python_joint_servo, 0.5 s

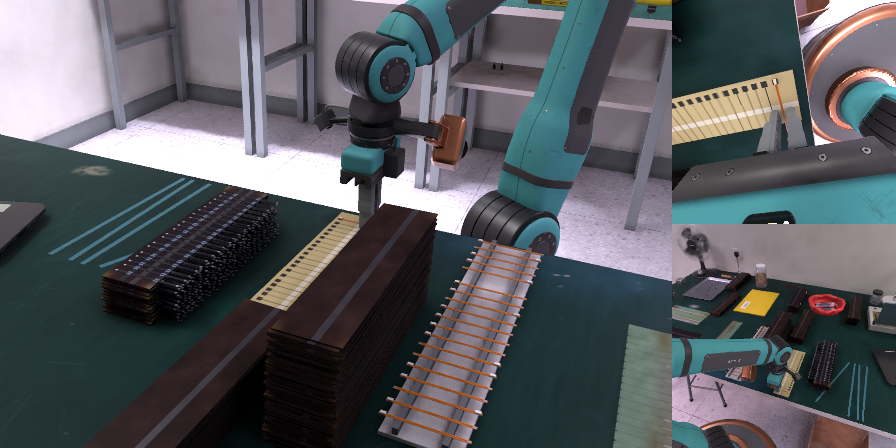R joints 34 -23 141 0 62 -121, 323 -180 15, 0 0 -100, -100 6 0, 10. Camera 1165 100 470, -82 -33 -47, -37 93 1
arm.servo_j([0.602, -0.399, 2.458, 0.000, 1.080, -2.115])
arm.gripper.move(0.010)

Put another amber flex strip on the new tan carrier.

arm.servo_j([0.477, -0.425, 2.413, 0.000, 1.151, -1.990])
